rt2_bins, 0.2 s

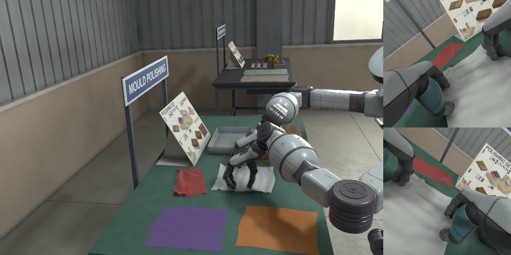R 756 -35 21, 1 -1 -100, 100 -1 1, 43, tips 21 26 153, 30 89 155, 6 90 155. L 761 159 22, 1 0 -100, -100 1 -1, 43, tips 21 -26 153, 30 -90 154, 6 -90 154. Base. Camera 627 1549 733, 22 -92 -31, -98 -21 -6

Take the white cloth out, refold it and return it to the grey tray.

0 128 128 126 128 128 128 163 128 128 128 128 128 128 128 128 128 128 128 126 128 128 128 163 128 128 128 128 128 128 128 128 128 128 128 128
